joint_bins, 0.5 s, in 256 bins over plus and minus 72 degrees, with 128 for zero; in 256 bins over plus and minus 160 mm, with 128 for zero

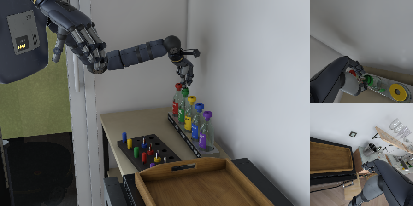R joints -7 133 23 126 101 -51 57, 457 -254 566, 0 0 -100, 100 0 0, 96, tips 15 -12 123, 21 106 124, 4 106 125, -13 107 122, -28 104 102. L joints 8 37 22 85 0 -86 55, 434 649 219, -1 0 -100, -17 -99 0, 22, tips 16 -28 124, 23 -65 125, 7 -64 125, -10 -43 56, -22 -42 51. Torso joints 898. Base. Camera 939 -1048 819, -33 87 -36, 93 36 0

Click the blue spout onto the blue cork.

128 128 128 128 128 128 128 255 128 128 128 128 128 128 128 128 128 128 128 128 128 128 128 117 131 133 152 141 121 115 98 128 130 128 129 126 128 128 125 128 128 129 134 129 131 133 128 128 128 128
